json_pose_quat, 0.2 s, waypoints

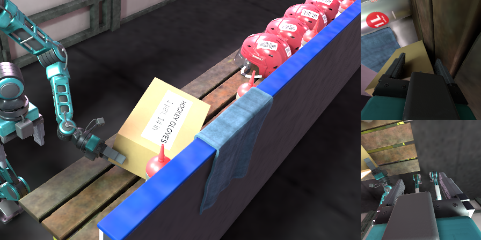R 499 4 845, 0 0 -100, 0 -100 0, 94. L 530 331 565, 90 32 -29, -40 38 -84, 79. Camera 1118 -333 1577, -38 64 -67, 78 60 14
{"right": {"position": [0.499, 0.004, 0.845], "rotation": [0.000, 1.000, 0.000, 0.000], "gripper": 0.094}, "left": {"position": [0.530, 0.331, 0.565], "rotation": [0.558, -0.516, 0.615, -0.211], "gripper": 0.079}}

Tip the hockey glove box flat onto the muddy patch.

{"left": {"position": [0.529, 0.327, 0.561], "rotation": [0.539, -0.524, 0.629, -0.201], "gripper": 0.078}}
